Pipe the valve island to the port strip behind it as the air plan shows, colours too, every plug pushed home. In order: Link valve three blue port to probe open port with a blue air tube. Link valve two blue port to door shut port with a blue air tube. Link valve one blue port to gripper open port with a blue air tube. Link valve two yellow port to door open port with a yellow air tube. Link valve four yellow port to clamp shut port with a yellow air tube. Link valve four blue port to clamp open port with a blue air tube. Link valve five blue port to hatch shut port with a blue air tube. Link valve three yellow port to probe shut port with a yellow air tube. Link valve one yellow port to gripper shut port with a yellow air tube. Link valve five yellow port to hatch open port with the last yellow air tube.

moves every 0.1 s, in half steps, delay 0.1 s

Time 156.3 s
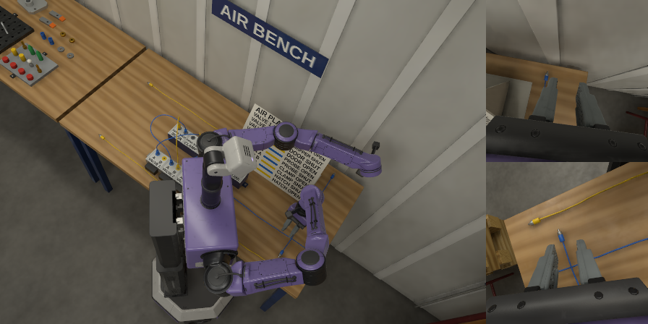C561 R589880376471587461432510572030e587799323 L668850443526585545582505443030e576809450

hold
hold
Le497494501
Le499482497
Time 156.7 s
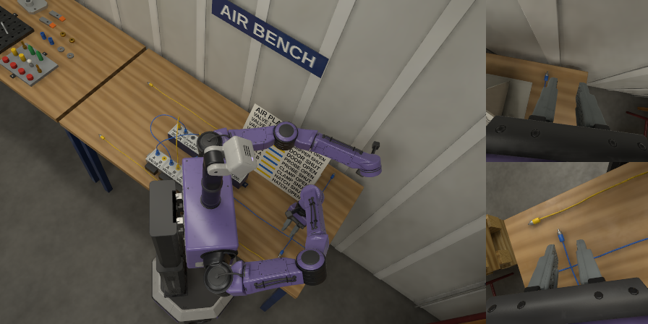C561 R589880376471587461432510572030e587799323 L668850444526585545582505443030e576809450

Le498474495
hold
Le497482497
hold
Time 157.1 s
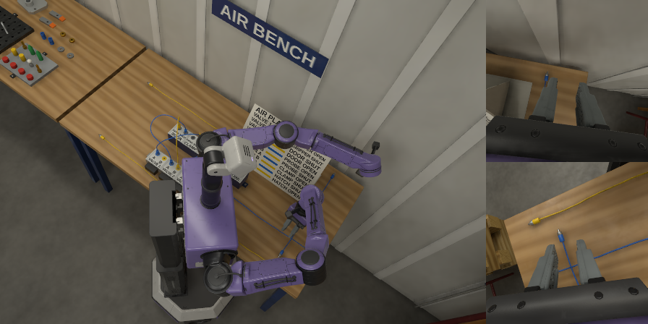C561 R589880376471587461432510572030e587799323 L668850444526585545582505443030e576806449

hold
hold
hold
R496502500497492507500 L497516501509496493500
R492504499495482513500 L496536500519492486500
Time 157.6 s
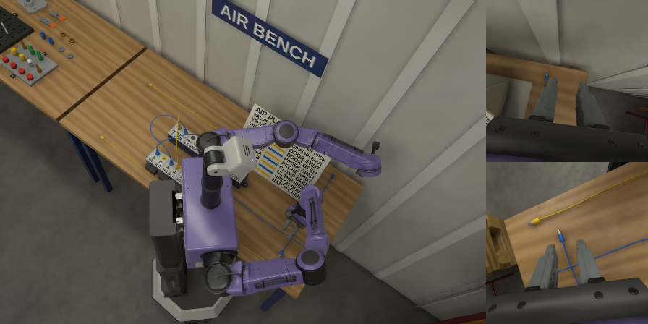C561 R589880376471587461432510572030e587799323 L668850444526585545582505443030e576805449

R487508490490476520500 L500562494525488480500
R485510477488474525500 L505578487528486479500
R486514460483478528500 L508592490528482479500
R491514447477484530500e503524514 L503600503527482481500
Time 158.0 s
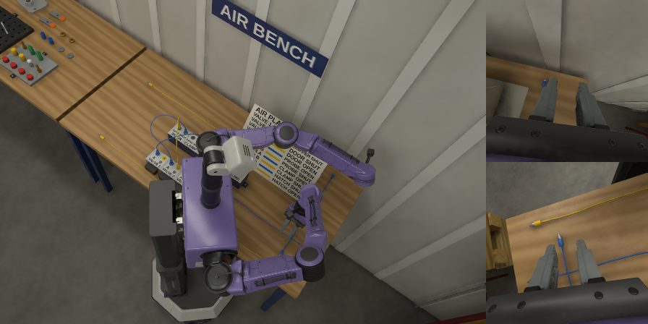C561 R587881375468583454423506564030e587801326 L668858443530577556586504449030e576808449

R497514447474492526500 L489596534524482482500
R502516458475496525500 L470590564520484487500
R507520471477500519500 L458584584517486490500
R508526480481500516534 L452582593512488492508
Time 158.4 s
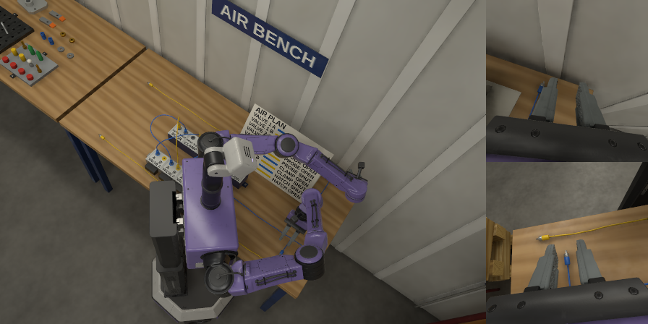C561 R586884367459570442419501558030e588804329 L667874446531564570591501458030e577818445

R509538484484500513500 L457584580509490493500
R506550485487500512500 L466584564508492497500
R504558489491500507500 L476580540
R502558494494500504500e499554519 L487570523503498499500
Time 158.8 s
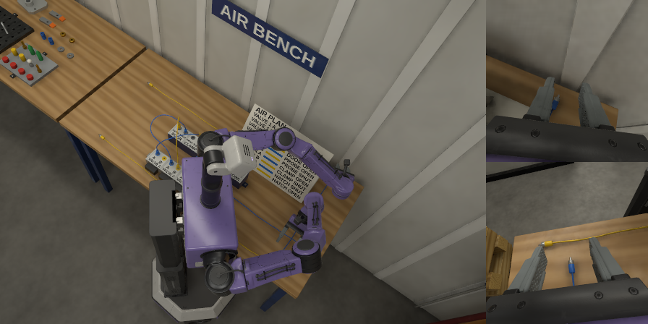C561 R587889364453560435419500558064e587810334 L660888460529558576593500464038e576823454

R501552498 L494556510
R500544500 L497544503
R500528500 L498528499
hold
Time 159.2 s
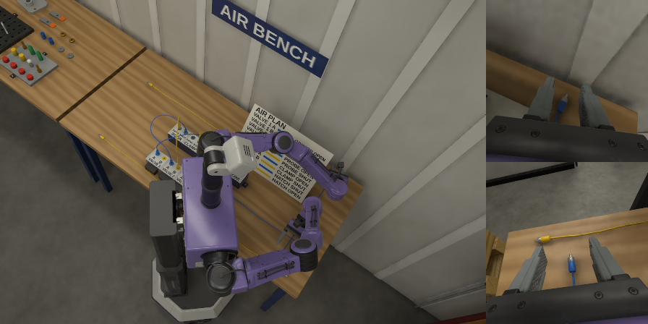C561 R588899363452557433419500558064e587819337 L658899463529557577594500465038e575830453

R500504500
hold
hold
R500518500500500500466 L499518497500500500492
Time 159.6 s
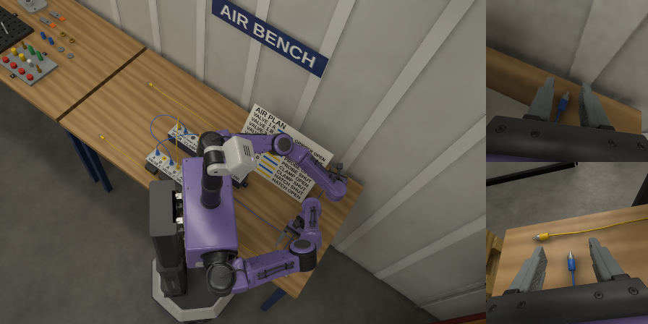C561 R588900363452557433419500558064e587819337 L658900463529557577594500465038e575830453

R500538500 L500538496
R500552500500498500500 L500552496
R500552500 L499552497
R500546500e493542506 L499544497
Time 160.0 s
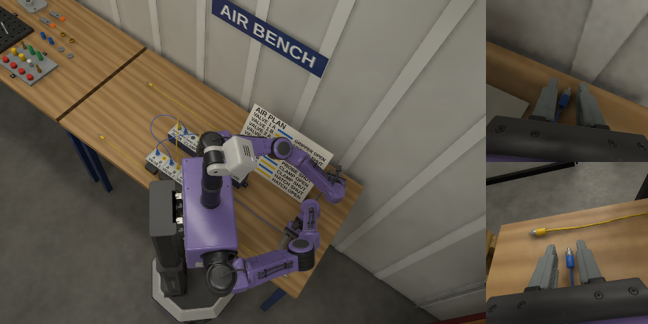C561 R588907363452557433418500558030e586825339 L658907463529557577594500465030e574835449

R498538499 L498536499
R498524499 L498524499
hold
R500504500
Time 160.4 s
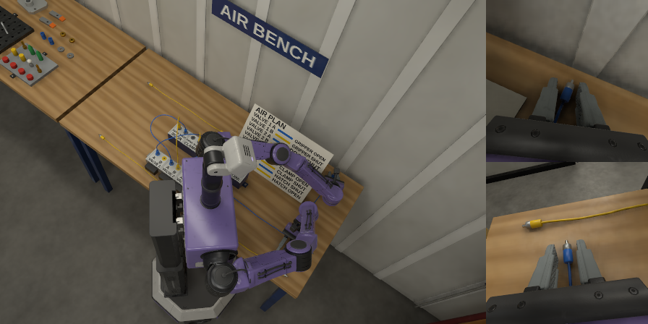C561 R588911363453557433418500558030e585829339 L658911462529557577594500465030e574839447

R500502500500500500470 L500502500500500500470
hold
R499502502
hold
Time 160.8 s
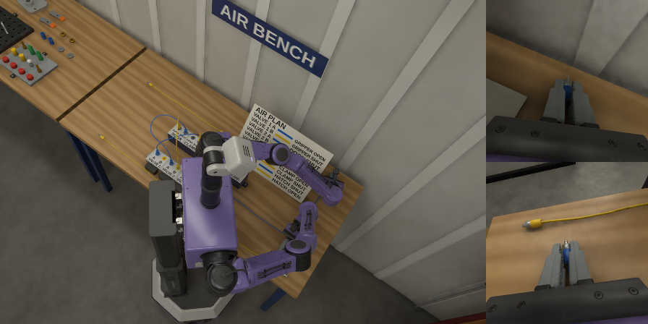C561 R588912363453557433418500558013e585829340 L658911462529557577594500465013e574839446

R499500502 L502500501
R499490502 L502492501
R499480502 L502482501
R500472500 L502472501
R498470499 L500470500
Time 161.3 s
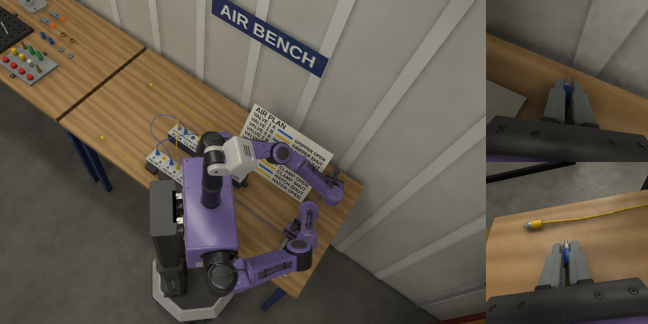C561 R588910363453557433418500558013e585828339 L658910462529557577594500465013e574838447

R499478497 L500476500
hold
hold
L499498502
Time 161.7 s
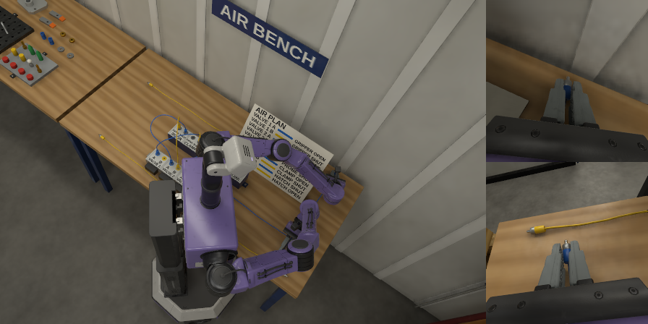C561 R588906363453557433418500558013e586825339 L658907462529557577594500465013e574835449

R500500500
hold
hold
R500478500501500498500 L501478498499500502500
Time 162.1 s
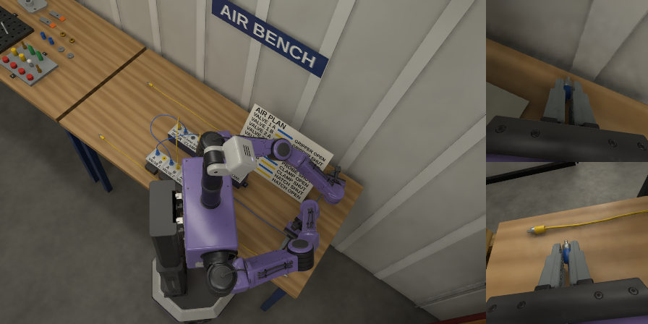C561 R588906363453557433418500558013e586825339 L658906462529557577594500465013e574835450

R501458503503500497500e507464481 L501452496
R501438509511500494500e513444468 L503420488498502506500
R499434513517500490500e512440459 L506398479499504508500
R497440518523500485500e511442451 L512382470499506513500
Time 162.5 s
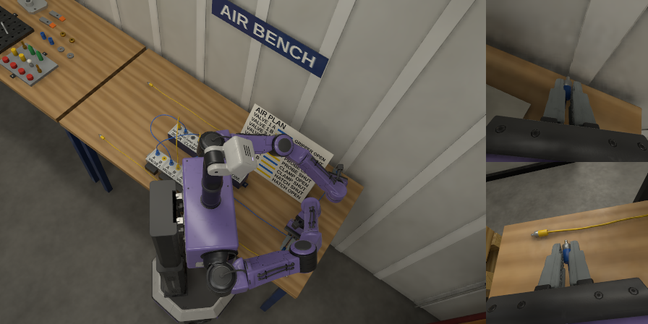C561 R588900364454561435418500558013e587820336 L658898461528558576593501464013e575830452

R496452522528498483500 L517374462501506513500
R494462526532498480500 L520372456503506514500
R493468527534498479500 L522370455507506514500
R493472529536498480500 L521368457507508514500
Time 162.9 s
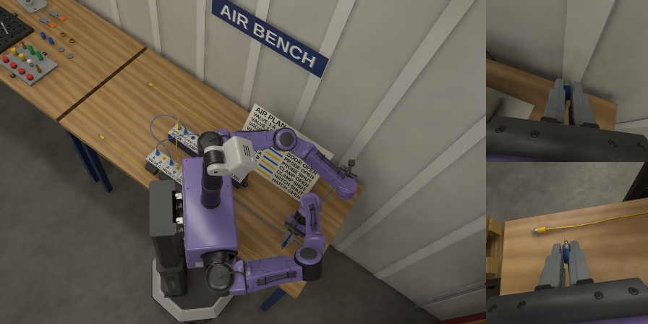C561 R587892368462574445418499557013e589811328 L661878455527560575592508461013e576818452

R492474531537498478500 L520368456507508516500
R491474533537498478500 L516366461506508517500
R488472536537498476500e499484444 L511366468505508519500
R486470540539498477500e498490441 L502366479502510522500
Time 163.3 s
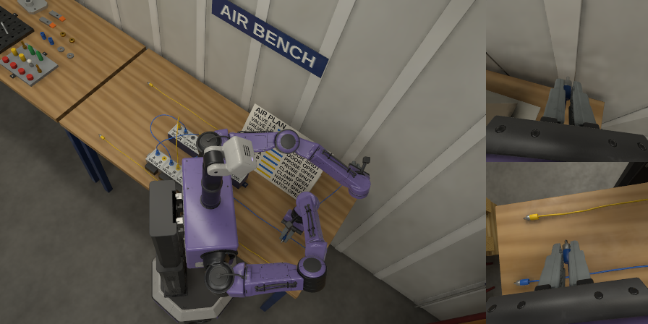C561 R586888373472588462417498555013e589806319 L664856449525559577589518457013e577809444

R483466543539498477500e497494443 L490368492499512525500
R482464545539498479500e495490453 L471382512493512527500
R481464542533498481500e494488465 L458402529489512528500
R483470536526498484500e496492477 L451430541486508525500
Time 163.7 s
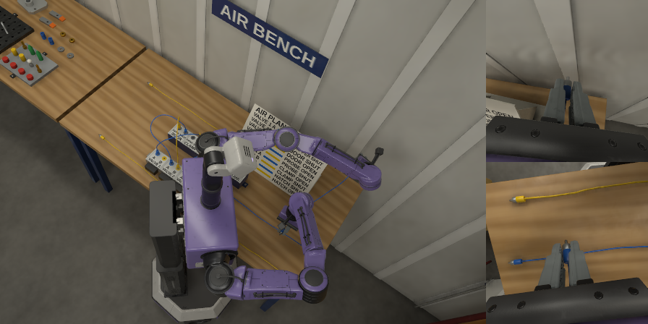C561 R583882380486598485415497553013e589804309 L662833448521565574581531450013e574795443

R484478528517500490500e497492486 L455454542487506523500
R491486518511500494500 L468476531
L485492516494502509500
hold
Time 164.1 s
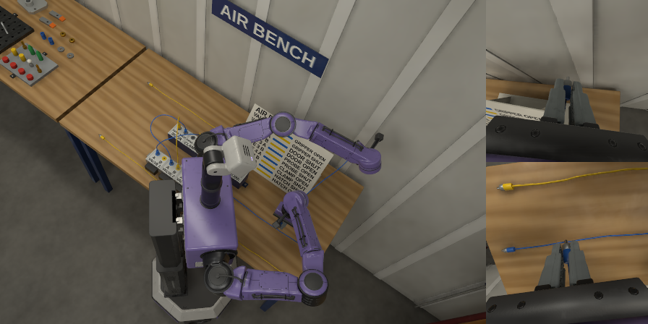C561 R581879384491599492415497553013e588803307 L656828454516570569576535446013e571789450

hold
hold
R500500500
hold
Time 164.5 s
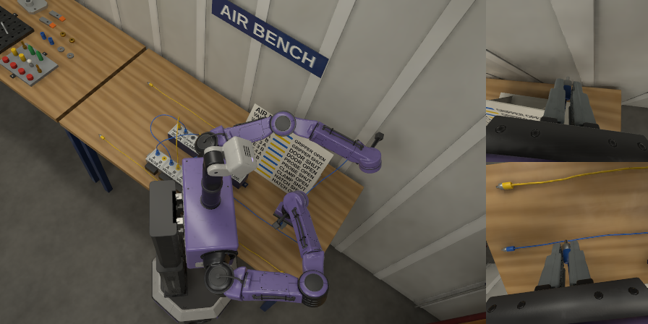C561 R581879384491599493415496553013e588803307 L656828454516571569576536446013e570789451

hold
B494500506
B482500518
L493496501 B468499533
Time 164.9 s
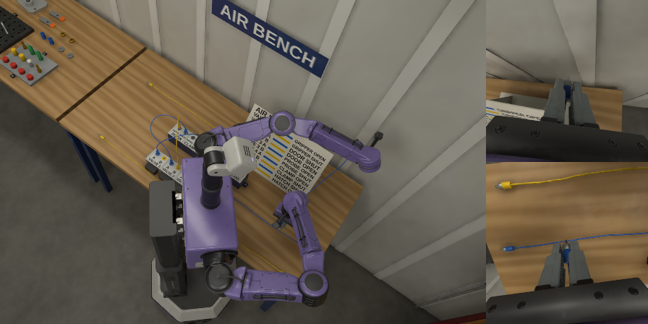C561 R580879385491599493415496552013e588803307 L654828455515571569576536446013e569789451

B455498546
R485494505 L483490506 B445497556
B438497561
B437497562
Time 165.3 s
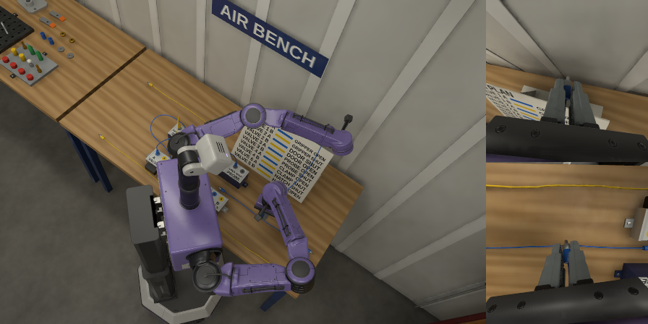C561 R558879394492599491408496540013e579803317 L621828474505571570583536458013e543789457

L500500496 B440497560
B447497554
B457498543
L506502500 B471499529
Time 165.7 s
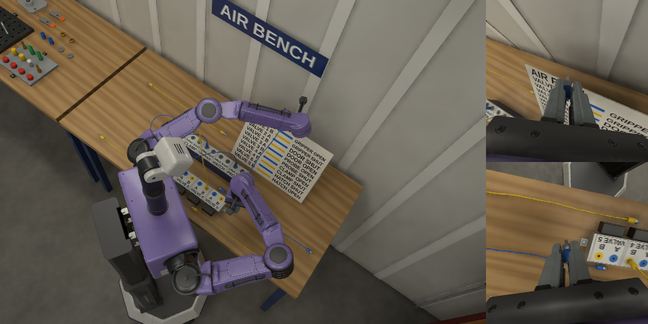C561 R530878400494599490403497524013e563803328 L579827489494571570589535472013e503788460

B486499514
R512504498 L516506498
L516506498
hold
